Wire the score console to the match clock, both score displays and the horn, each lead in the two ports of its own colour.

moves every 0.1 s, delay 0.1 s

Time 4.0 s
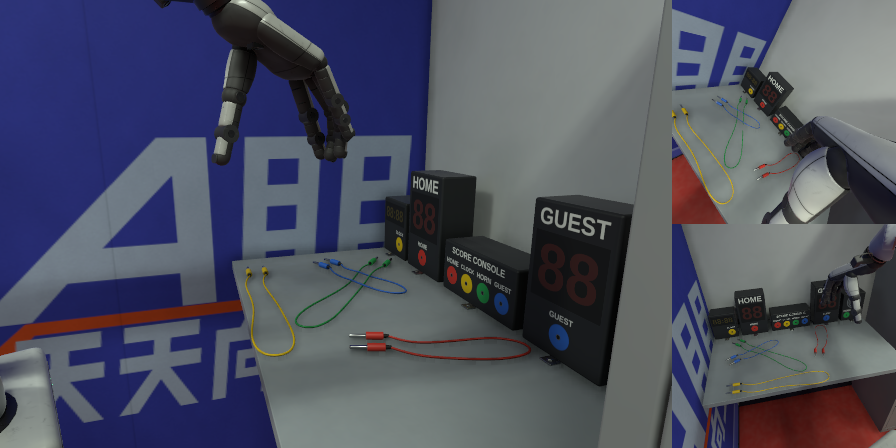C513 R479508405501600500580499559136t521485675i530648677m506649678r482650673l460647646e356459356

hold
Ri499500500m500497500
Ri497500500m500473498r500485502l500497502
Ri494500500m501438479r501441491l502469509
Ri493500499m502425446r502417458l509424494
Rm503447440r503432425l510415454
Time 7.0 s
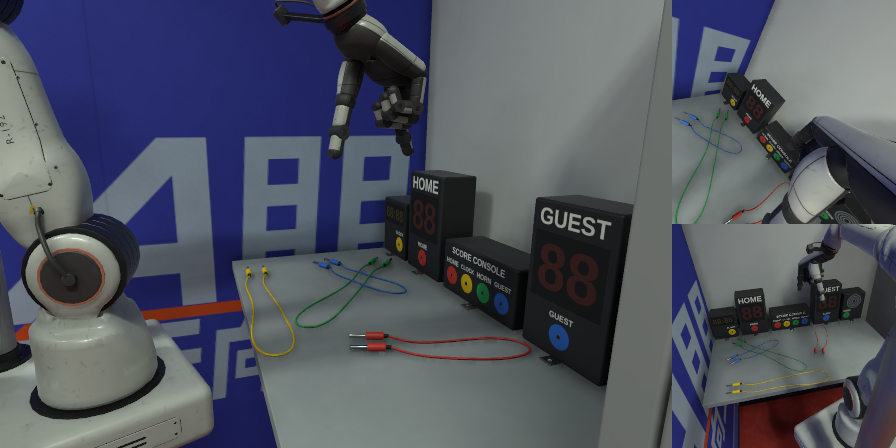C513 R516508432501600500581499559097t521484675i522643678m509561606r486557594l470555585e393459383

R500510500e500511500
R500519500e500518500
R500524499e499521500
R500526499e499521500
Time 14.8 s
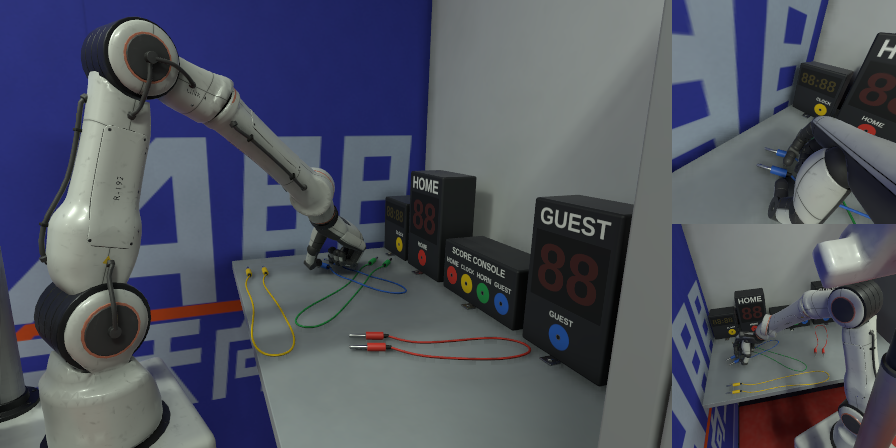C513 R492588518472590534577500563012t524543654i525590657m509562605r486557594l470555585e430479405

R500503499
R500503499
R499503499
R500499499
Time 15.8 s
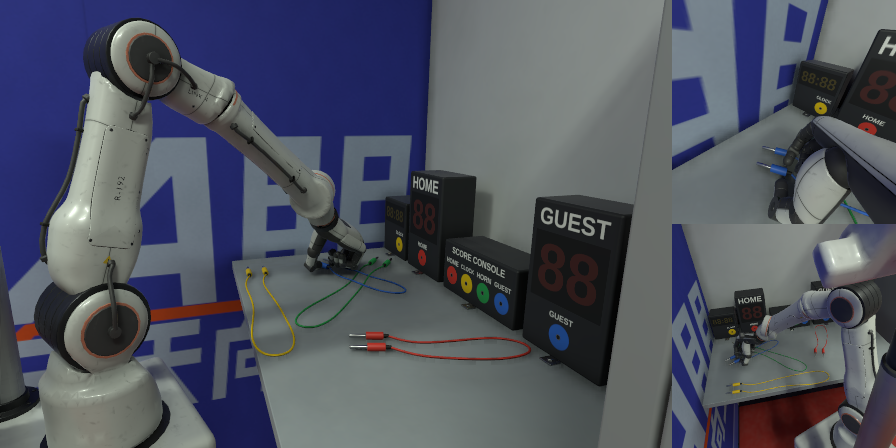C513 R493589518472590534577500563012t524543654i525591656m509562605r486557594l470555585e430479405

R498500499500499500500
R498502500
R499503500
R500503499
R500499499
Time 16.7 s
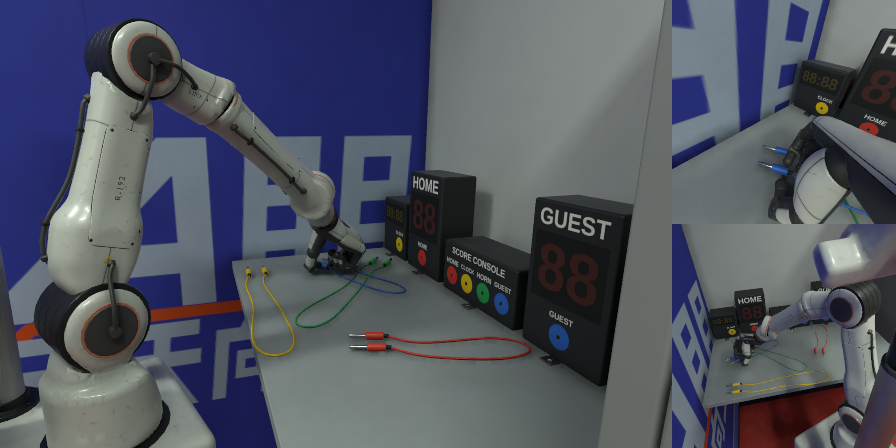C513 R492590518472590534577500564012t524543654i525590656m509562605r486557594l470555585e431479406

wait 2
R499500498
R500501498499500500500
R500503499
R500503500
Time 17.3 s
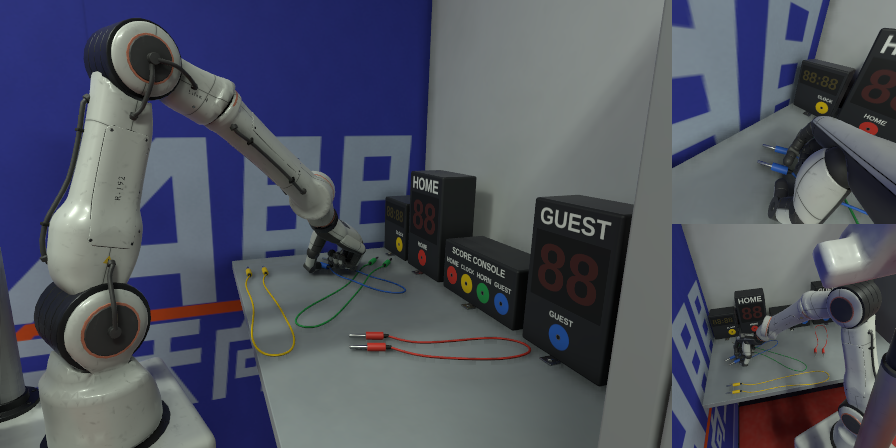C513 R492590517472590534577500564012t524543654i525590656m509562605r486557594l470555585e431479406

R500499499500500500500
R499499499
hold
hold
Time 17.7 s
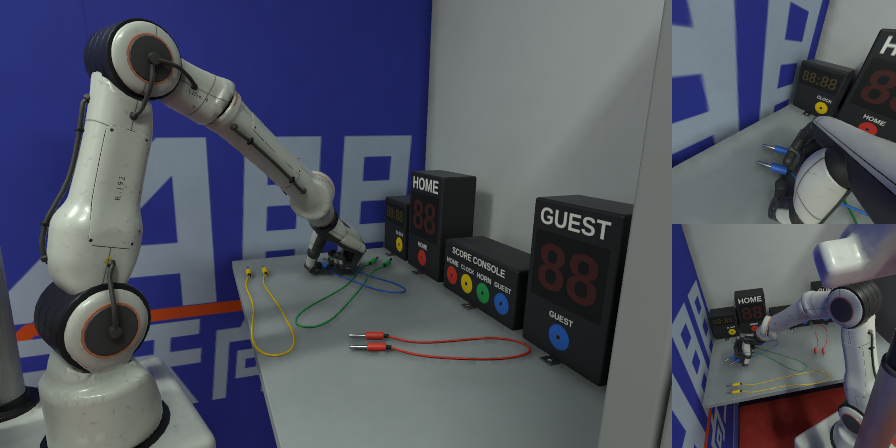C513 R492590517473590534577500564012t524543654i525590656m509562605r486557594l470555585e431479406

hold
hold
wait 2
R500501500500501500500
R500503500
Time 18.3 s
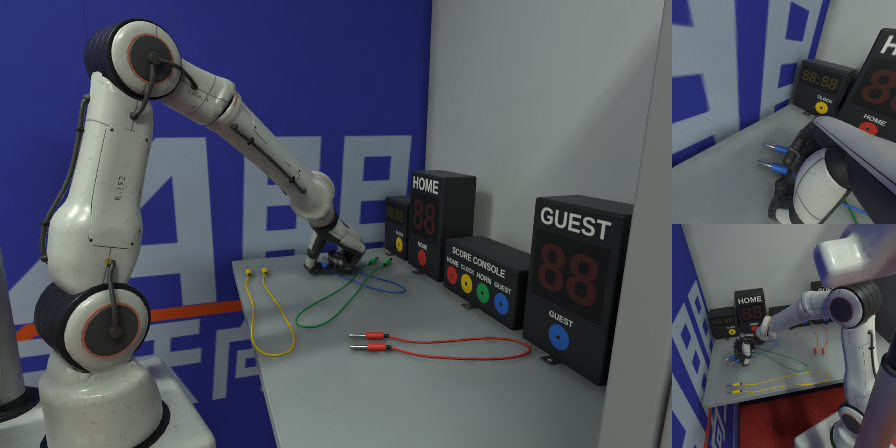C513 R492590518472590534577500564012t524543654i525590656m509562605r486557594l470555585e431479406

R499504499
R499499499
hold
hold
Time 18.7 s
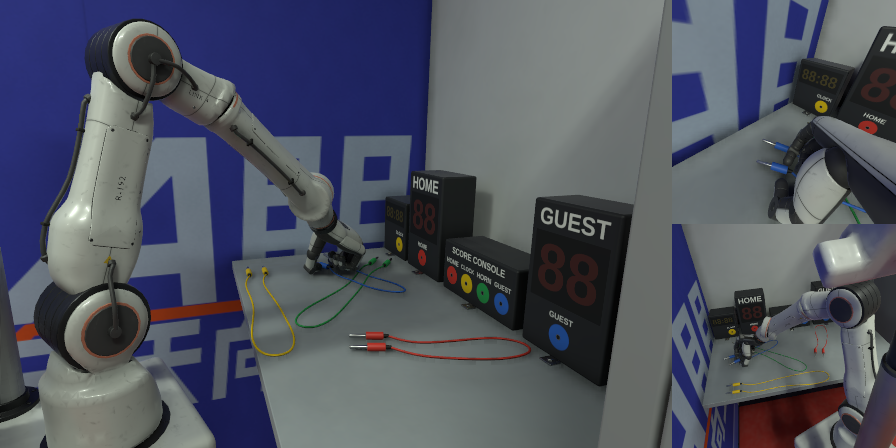C513 R492591518473590534578500563012t524543654i525590656m509562605r486557594l470555585e431479406

hold
hold
hold
hold
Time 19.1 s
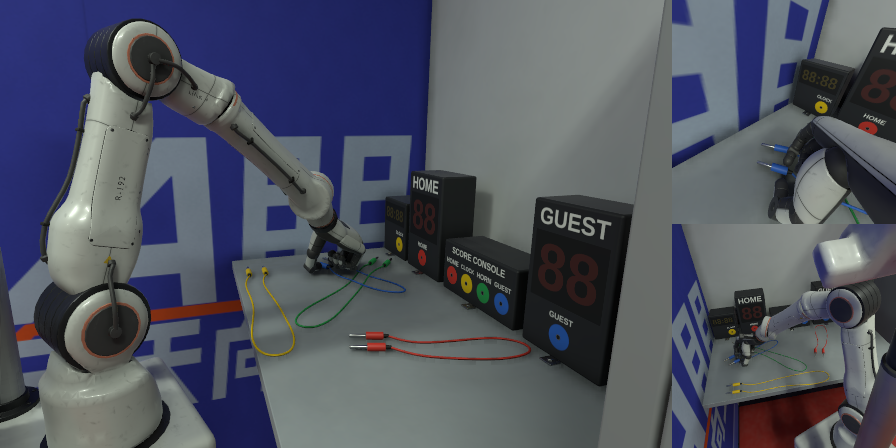C513 R492590518473590534578500563012t524543654i525590656m509562605r486557594l470555585e431479406

R500500499501500500500
R500501499
R500502499
R500502499
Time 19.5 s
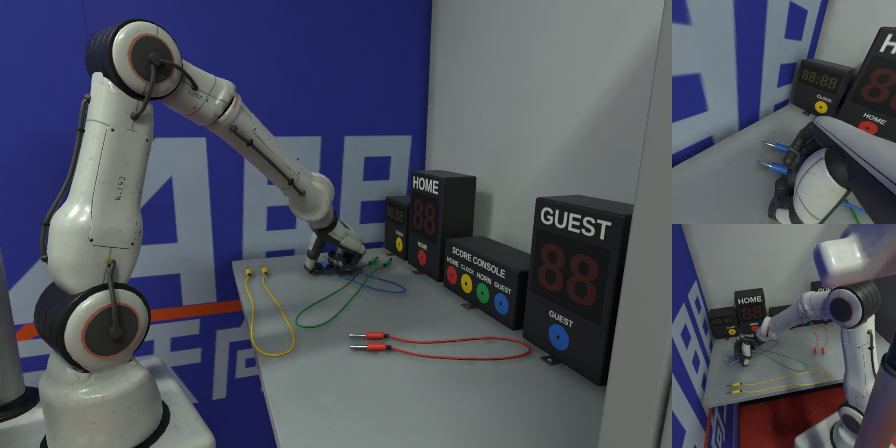C513 R492591518473590534578499563012t524543654i525590656m509562605r486557594l470555585e431479406

R500499499
hold
hold
hold
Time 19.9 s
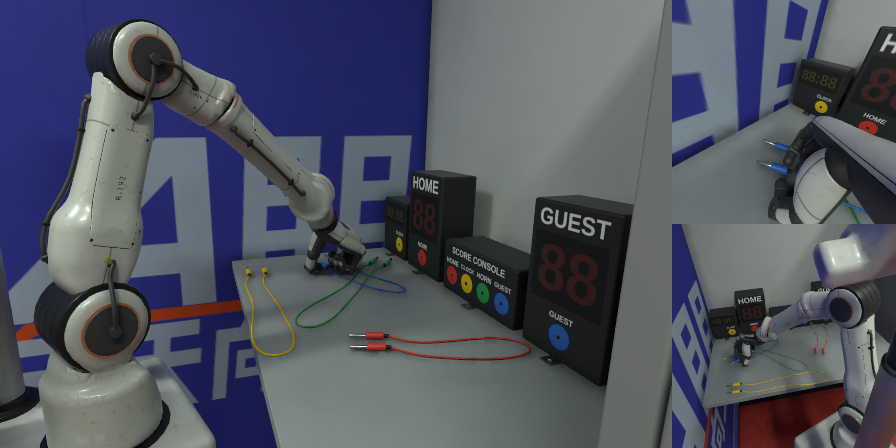C513 R493591518473590534578499563012t525543654i525590656m509562605r486557594l470555585e431479406

hold
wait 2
R499500499500501500500i499499500
R499501499
R499502499
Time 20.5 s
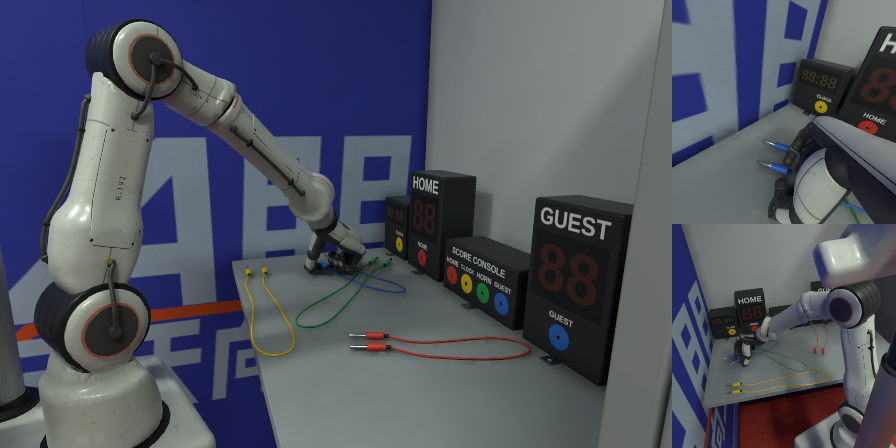C513 R493591518473590535578499563012t525543654i525590656m509562605r486557594l470555585e431479406

R500504499
R500499499
Ri499500501
hold
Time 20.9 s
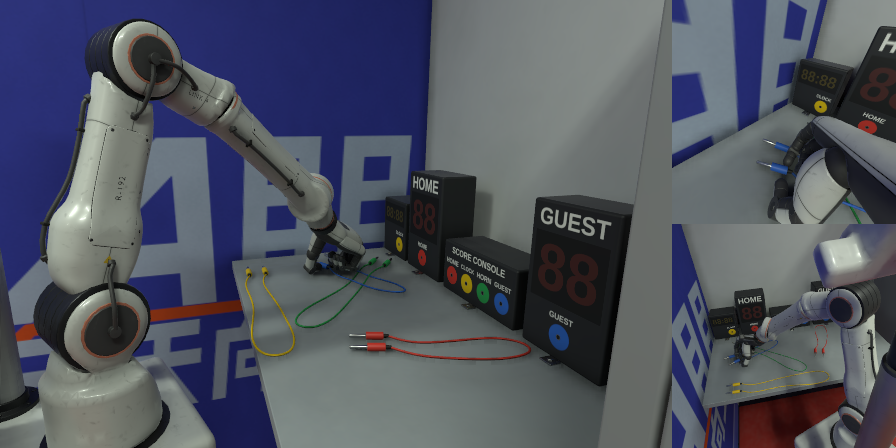C513 R493591518473590535578499562012t525543654i525590656m509562605r486557594l470555585e431479406

hold
hold
hold
R495495495500497501500
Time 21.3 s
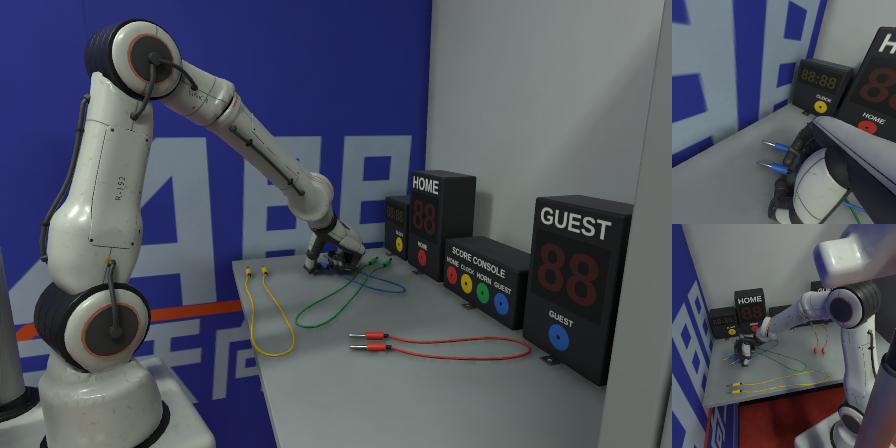C513 R492591518473590535578499562012t525543654i525590657m509562605r486557594l470555585e431479406

R491492491499494501500
R490493489500492500500
R490498489500492500500i500500499
R491502489500493501500
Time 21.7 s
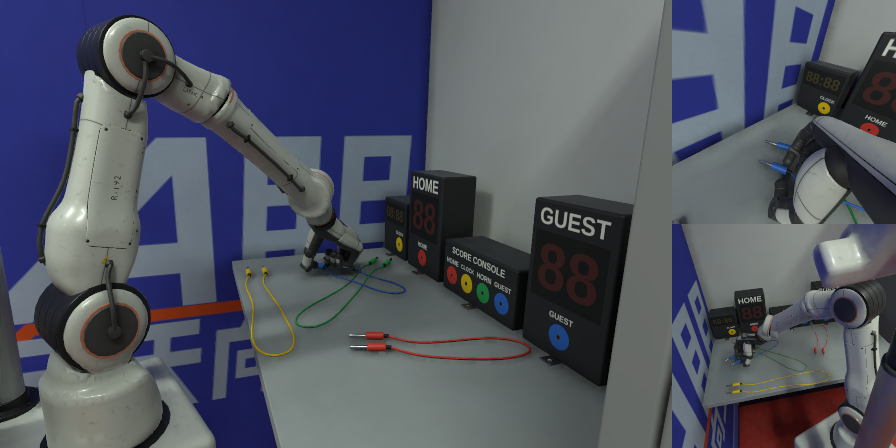C513 R489589515470590532573500568012t525543654i524590657m509562605r486557594l470555585e429479403

R492503489500494501500
R494504492500496500500
R496504494500498500500
hold
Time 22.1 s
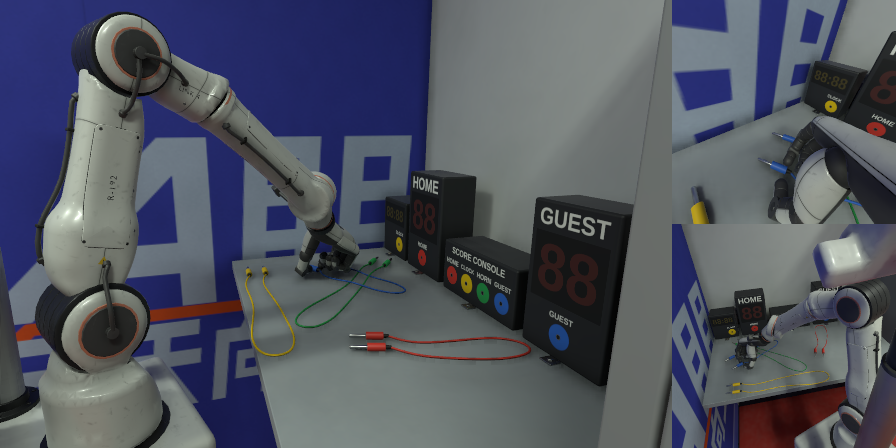C513 R486590511468590530568500574012t524543654i525591656m509562605r486557594l470555585e428478402

hold
hold
R498499500500504500500t500505500i501495500
R497499501500508500500
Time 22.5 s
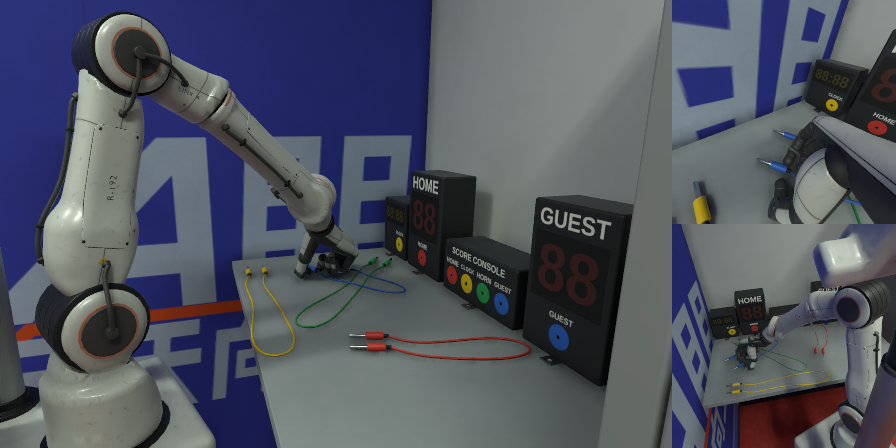C513 R485591510467590529567500574012t524543654i525590656m509562605r486557594l470555585e428478402

R497500500500507500500i500495500
R499501500t500502500i500495500
R500501499t500502500i500495500
Rt500502500i501495500
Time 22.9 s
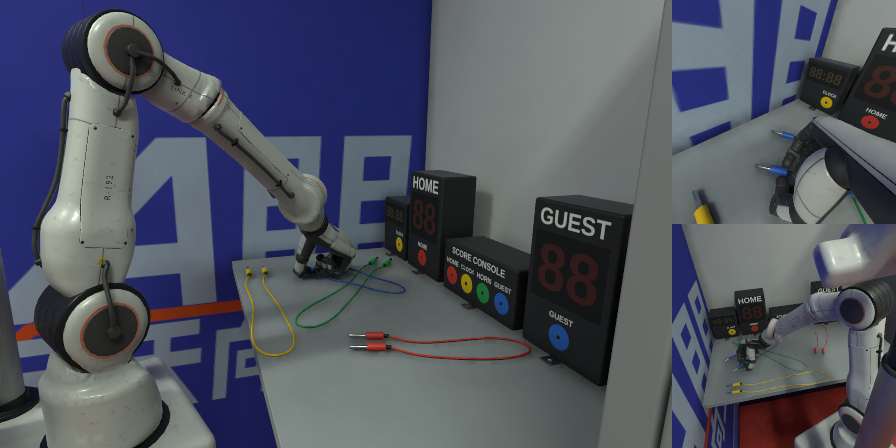C513 R485591511470590532573500568005t525547654i525586656m509562605r486557594l470555585e427478401

Rt500503500i501495500
Rt499504500i500495500
Rt499500500i500499500
Rt500503498i500497498m500500498r500500498l501500498
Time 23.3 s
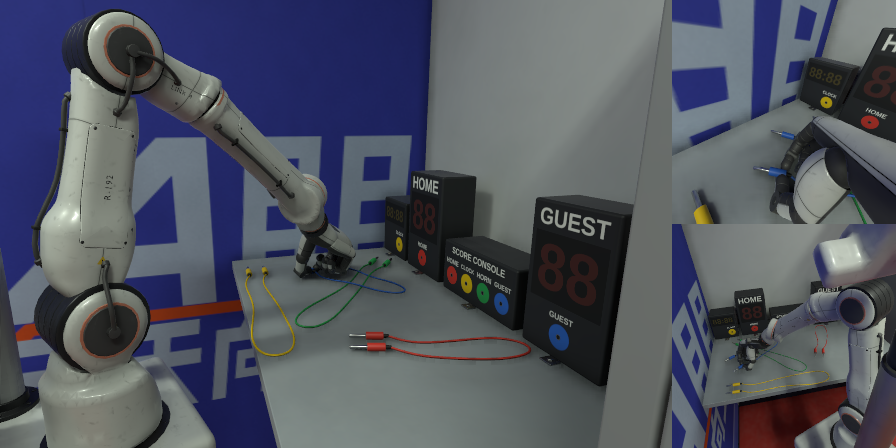C513 R485591511470590532573500568000t525550655i526580657m509562605r486557594l470555585e426478401

R500499499t500505497i501495496m500500495r500500496l501501496
R500496499t500506497i501494496r500500496
R500493500i501494498m500500495r500500496l501501496
R500491500t500504499i500497499m500500496r500500496l501501496
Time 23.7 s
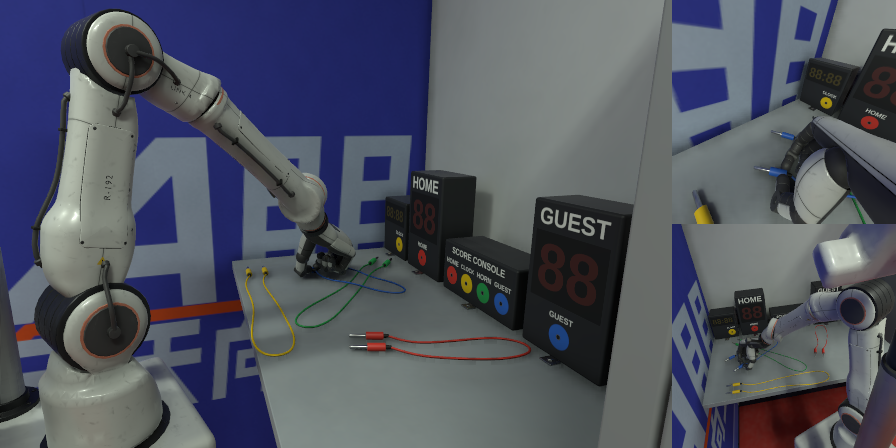C513 R485591511470590532573500568000t525550654i526579656m509562601r486557590l470556581e426478400

R500487499500501500500t500503500i500498500m500500496r500501496
R502482496500504500500t500503499m500500496r500501496l500501497
R508476491500507500500m500500496r500501497l500501497
R514471484499510501500t501504498i501496498m500501497r500501497l500501497
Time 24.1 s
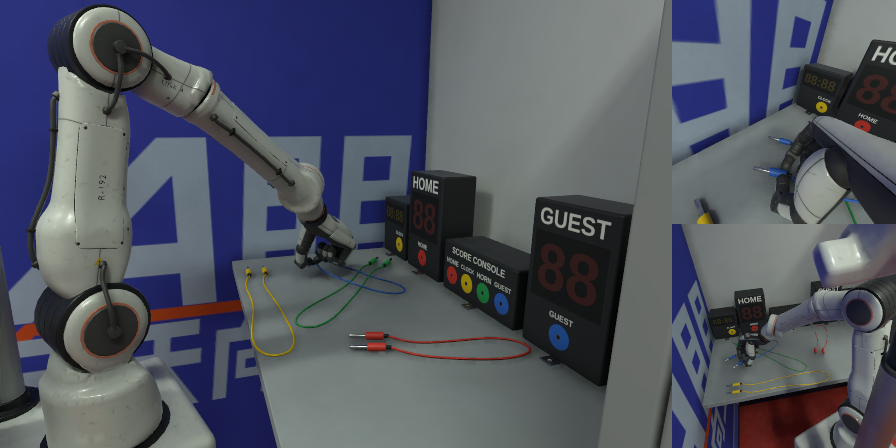C513 R485585510471590533575500566000t524550655i526580657m509562595r486558585l470557577e424477398

R524471474499514501500t501505498i501495498m500501497r500501497l500501497
R533474465499517501500m500501497r499501497
R537481459499519501500t501506497i501494497m500501497r499502498
R538487457498520501500t501507497
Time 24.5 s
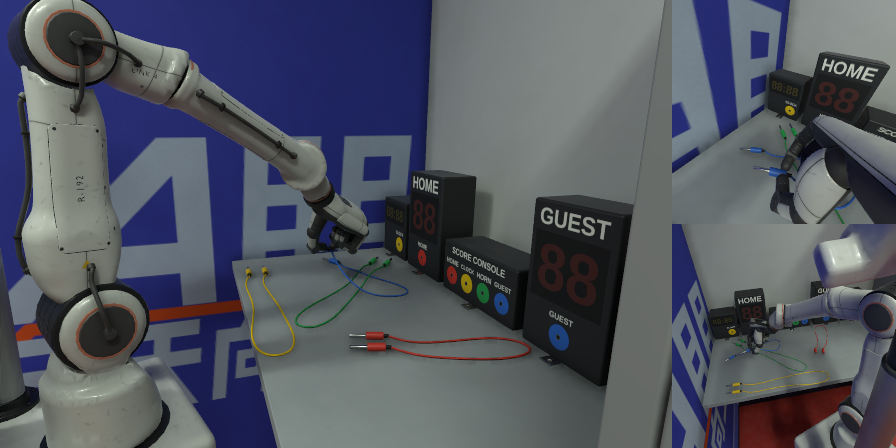C513 R497572498477589539588502547000t525550654i526579657m509563591r486559581l469559573e417476390

R536492455498521501500r500502499l500500499
R535495453498522501500t500508497i501493497
R533499451498523501500r500501499
R530502453498524501500t501508497
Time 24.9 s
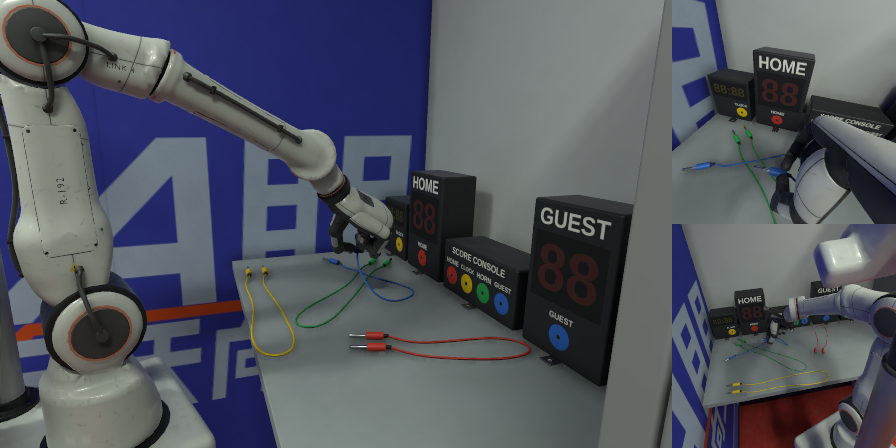C513 R511569482487589543598505521000t525550654i526579656m509564589r486561580l469559573e411476385

R526504455498524501500
R524504455498524501500
R522506456498525501500
R520507457499525502500
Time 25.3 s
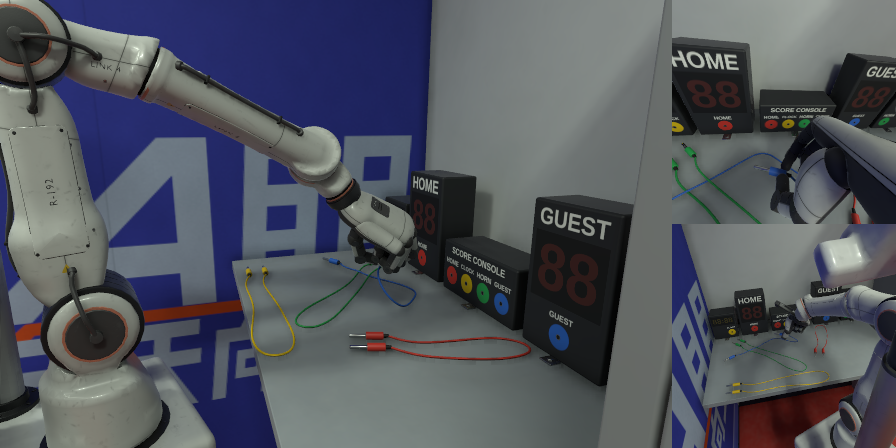C513 R525571460501589545598508481000t525551655i526579657m509564589r486561580l469559572e408477384

R519508459499526502500
R518509459499528502500
R518510463499529501500
R519511466499529501500
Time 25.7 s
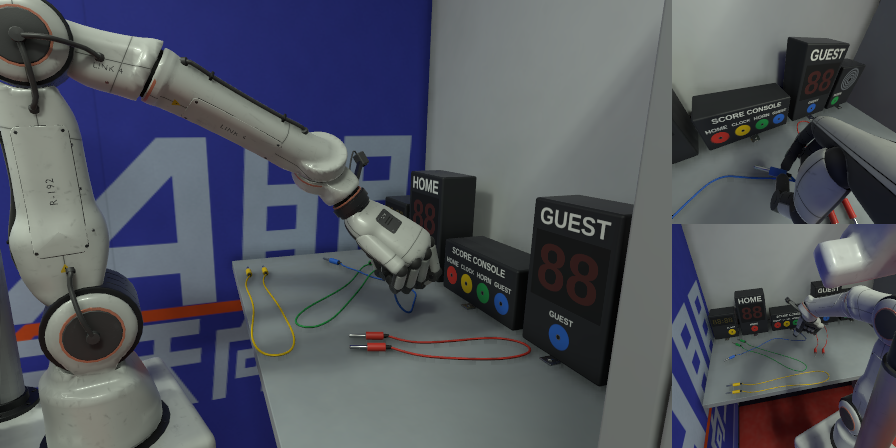C513 R533574445514589544586511450000t525551655i526579657m509564589r486561580l469559572e408477385

R520512472499529502500
R521513477500529502500
R523513485500529501500
R523512492500527501500
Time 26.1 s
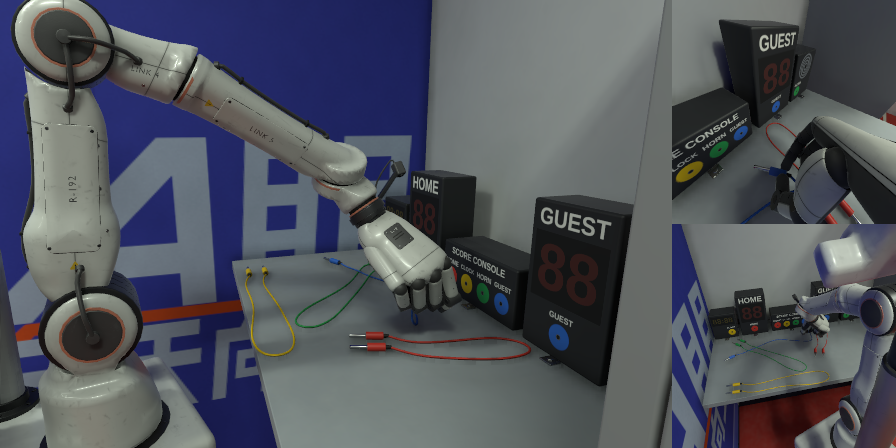C513 R543579431530589535553515416000t525551655i526579657m509564589r486561580l469559572e418476390

R520510498500522501500
R516507502500517501500
R511503503500510500500
R507501502
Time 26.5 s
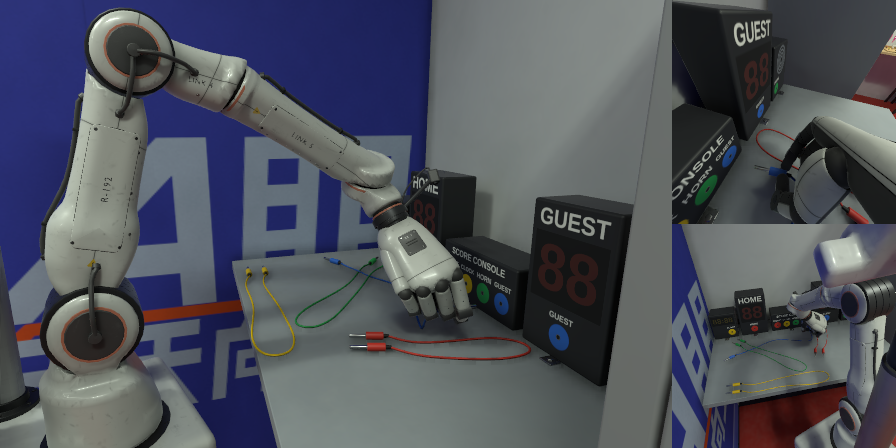C513 R552582430538589525525516404000t525551655i526579657m509564589r486561580l469559572e432478398

R503500500
Rt501505498i501495498l501501500
Rt500503498i500497498l501500500
Rm500500501r500500501l501500501
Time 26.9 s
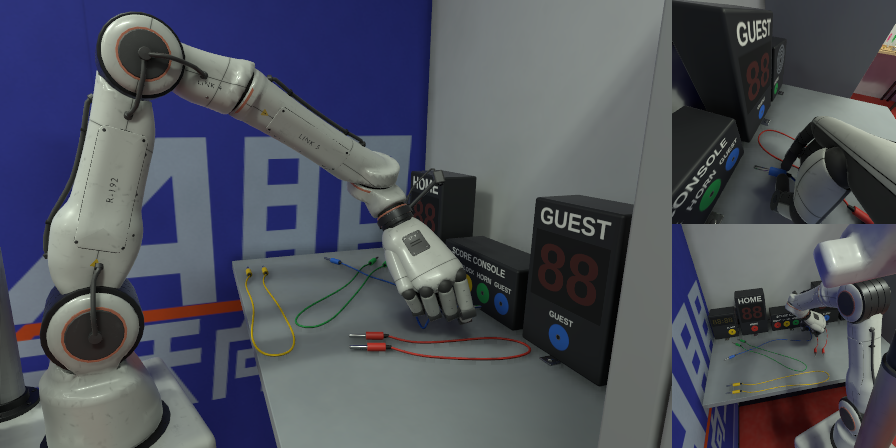C513 R554583430538589524524516404000t525551655i526579657m509564589r486561580l469559572e435479400

R501499500m500499502l501499502
R507499503501503500500r500499502
R513499506501505500500
R517499507500504500500i501496499m500500501
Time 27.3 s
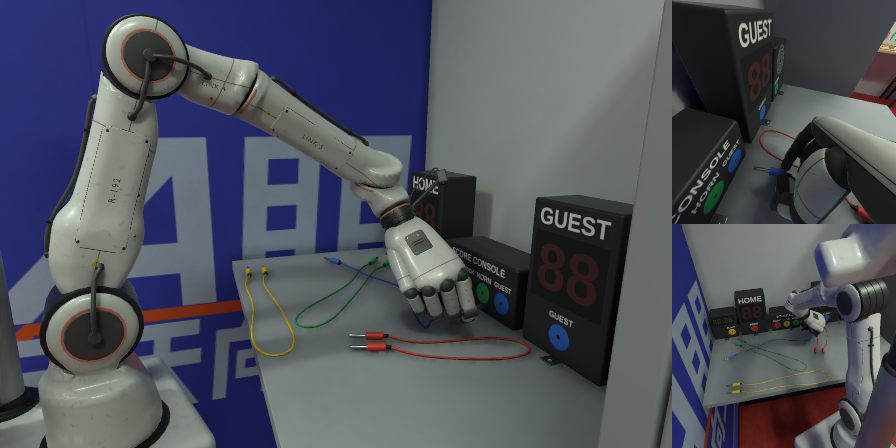C513 R556582431539589524521517404000t525550654i526580657m509563591r486560582l469558574e436480400

R517499506t501505498i501495498m500501500r499500499
R514499504t501506498m500501499r499501498l500501499
R509499502i501494497m500501498
R507499501t500504499i500496498
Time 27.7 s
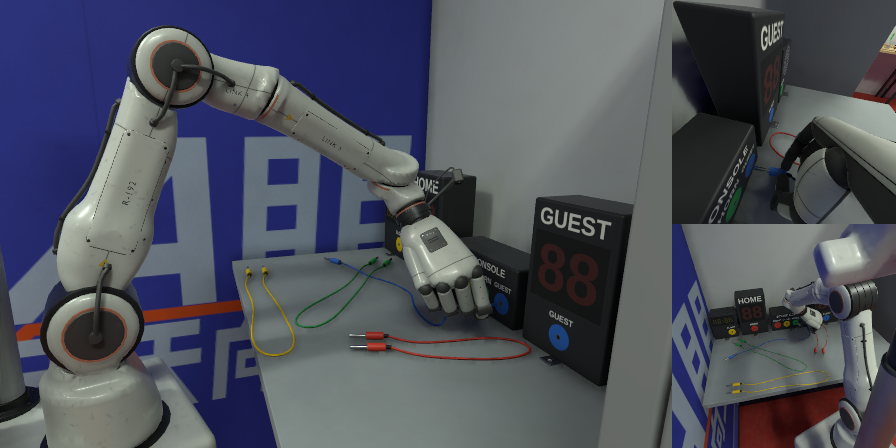C513 R562582433539589523519516403000t525551654i526579657m509564591r485560581l469559573e443482404

R505499501m500500501
Rm500499502r500500501l501499501
R500499500
Rr500499501
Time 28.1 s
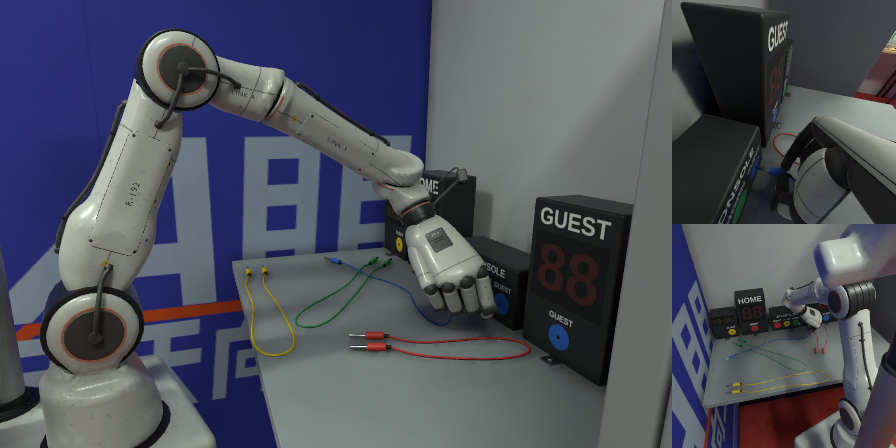C513 R564582434539589523519516403000t525550655i526579657m509563591r485561581l469559574e445483405

hold
R500499500t501505498i501495498m500500502r500500501l501500501
R502499501t501509496i502492496r500500501
R504498501t501512494i502489494m500501500r500500499l501500500
R504498501i502488494m500501498r500501498l500501499
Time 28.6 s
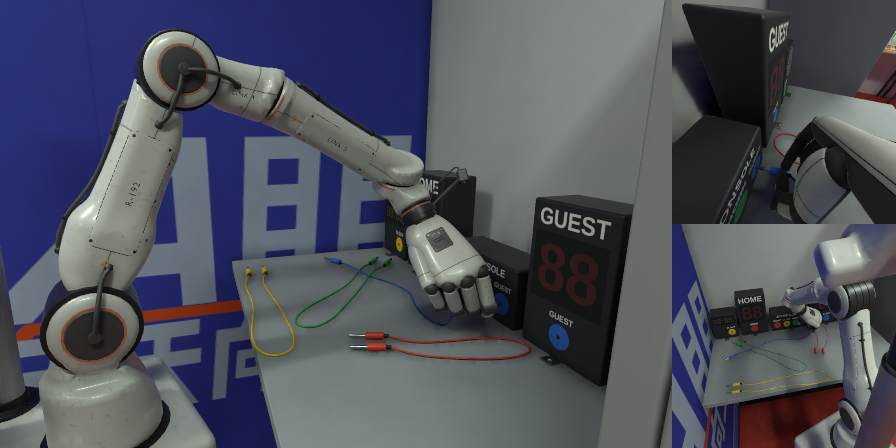C513 R565582434540589523519516403000t525551655i526579657m509563592r486560582l469558575e445483405

R503498501t501512495m500501497r500501497l500501498
R503499501t502513494i502487493
R504499501t503516493i503485492
R506499502t503518491i503483490m500500499
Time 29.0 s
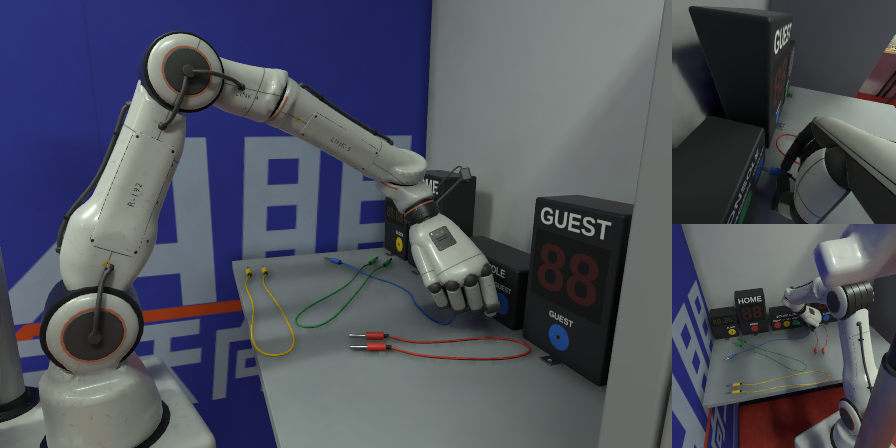C513 R566582435540589523519516403000t524551654i526579656m509564590r486561580l469559573e446484405

R507499503t504521489i504481488
R508499503t504522488i501478486
R507499504t505525486i498476484
R508500503t507525486i503475483
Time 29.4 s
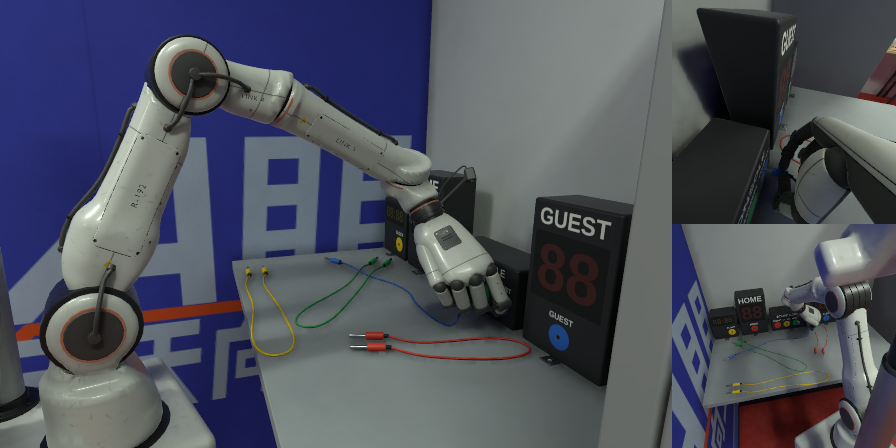C513 R569582435540589523519516403000t522552654i528579657m509564589r486561580l469559573e448485406

R509500503
R511499503t508524487
R512499504t506523487
R511500504
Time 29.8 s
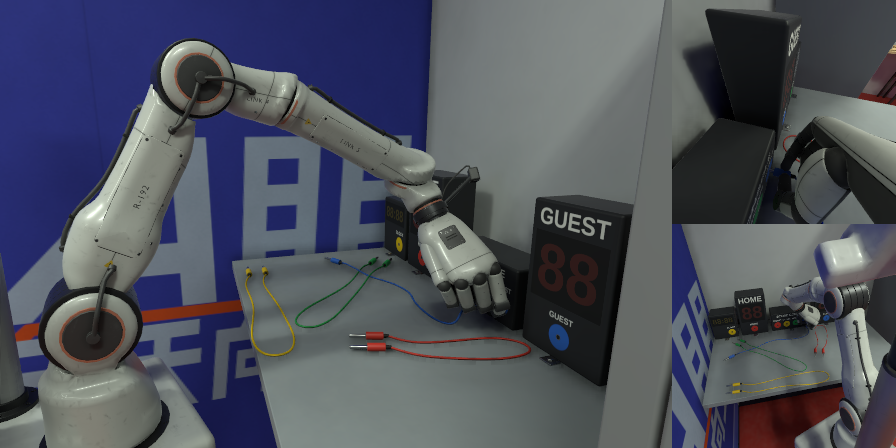C513 R570582436540589523519516403000t522553654i526580658m509564589r486561580l469559573e450486407

R508499503
R508499503
hold
hold
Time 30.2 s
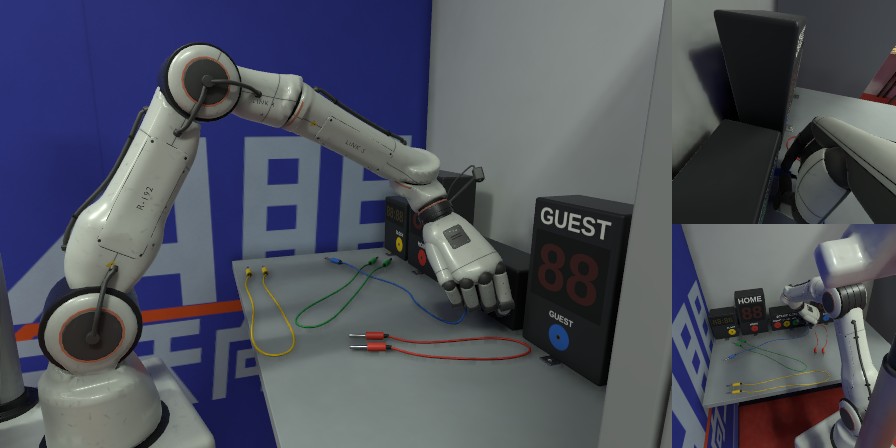C513 R573582437539589523518516403000t521553653i526580658m509564589r486561580l469559573e452487408

hold
R504499501
R501499500
R498500500
R497500499
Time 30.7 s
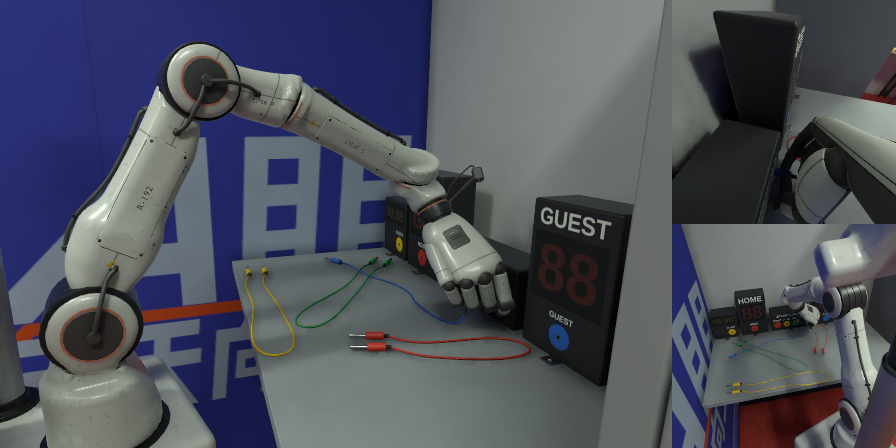C513 R573582437540589523519516403000t521553654i526580658m509564589r486561580l469559573e451486408

R497499499
Rt505522488i505477484r500501499l500500499
Rt504518491i504480488m500500499
R498500499t505520489i505478486
Rt504517491i504482489
R499500499t501506498i501494497m500500501
R500500500t500499500i500501500
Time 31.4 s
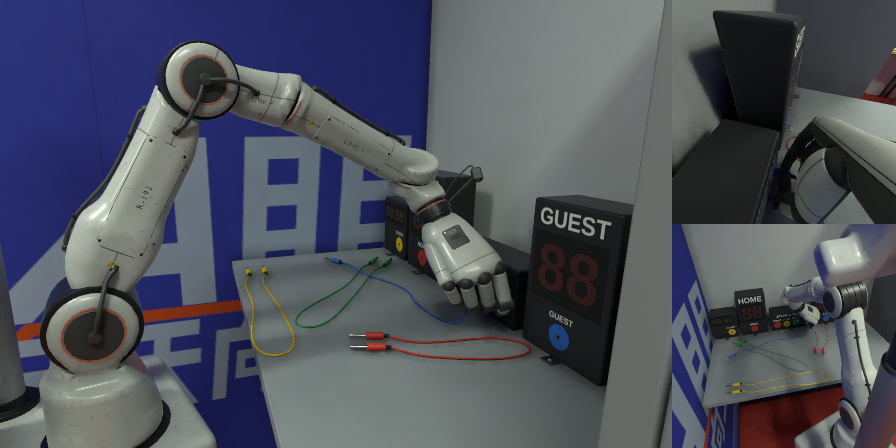C513 R572582437540589523519516403000t522553654i526579658m509564588r486561579l468559572e451486408

R499499500
R497498499t500498500i500502500
R495496498t500497500i500503500
R492492498t500494500i499507499m500499502r500499502l500499502
